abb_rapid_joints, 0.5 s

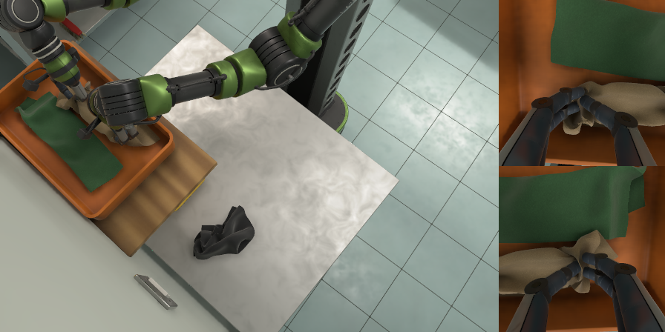R joints 5 32 88 43 -110 101, 658 -201 1197, 13 0 -99, 0 -100 0, 0, tips 0 -8 144, 12 9 147, -12 6 145. L joints -20 37 79 35 -92 116, 657 -51 1196, 13 0 -99, 0 -100 0, 0, tips 0 5 143, 12 -5 147, -12 -8 144. Torso joints 842. Base. Camera 729 413 2141, -21 -19 -96, -66 75 0
T_ROB_R: MoveAbsJ [5.2,31.9,87.5,43.4,-109.8,100.7], vmax, fine, tool0;
T_ROB_R: g_MoveTo 0.0;
T_ROB_R: Set_thumb [0.0,-8.1,144.3];
T_ROB_R: Set_index [11.5,8.8,146.7];
T_ROB_R: Set_middle [-11.5,6.5,145.2];
T_ROB_L: MoveAbsJ [-20.2,36.7,78.8,34.7,-92.3,116.4], vmax, fine, tool0;
T_ROB_L: g_MoveTo 0.0;
T_ROB_L: Set_thumb [0.0,5.2,143.2];
T_ROB_L: Set_index [11.5,-4.8,146.8];
T_ROB_L: Set_middle [-11.5,-7.6,144.2];
Set_torso [842.3];
Set_base [0.0,0.0,0.0];

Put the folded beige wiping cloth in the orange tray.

T_ROB_R: MoveAbsJ [5.1,33.2,83.6,43.2,-109.6,100.5], vmax, fine, tool0;
T_ROB_R: Set_thumb [0.0,15.0,131.3];
T_ROB_R: Set_index [11.5,-11.2,136.7];
T_ROB_R: Set_middle [-11.5,-11.3,136.5];
T_ROB_L: MoveAbsJ [-19.8,38.2,74.6,35.6,-92.0,116.1], vmax, fine, tool0;
T_ROB_L: Set_thumb [0.0,-15.2,131.3];
T_ROB_L: Set_index [11.5,15.7,136.4];
T_ROB_L: Set_middle [-11.5,6.6,137.6];
